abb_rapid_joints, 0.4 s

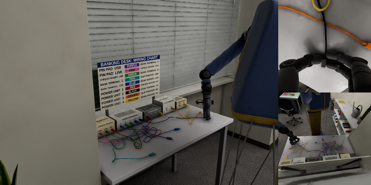R joints 79 85 -123 116 -55 -18 -168, 372 -598 2, -8 -2 -100, 25 -97 0, 10, tips 0 -18 158, 15 13 158, -15 15 160. Torso joints 860. Camera 118 1081 721, 44 -85 -29, -89 -45 -2
MoveAbsJ [79.2,85.5,-123.2,116.5,-54.7,-18.4,-168.3], vmax, fine, tool0;
g_MoveTo 10.0;
Set_thumb [0.0,-18.1,157.7];
Set_index [15.2,13.4,158.2];
Set_middle [-15.2,15.4,160.3];
Set_torso [859.8];

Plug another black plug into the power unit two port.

MoveAbsJ [79.0,85.1,-123.4,116.2,-54.6,-18.2,-168.2], vmax, fine, tool0;
g_MoveTo 9.7;
Set_thumb [0.0,-16.4,157.4];
Set_index [15.2,10.4,160.2];
Set_middle [-15.2,13.1,159.2];
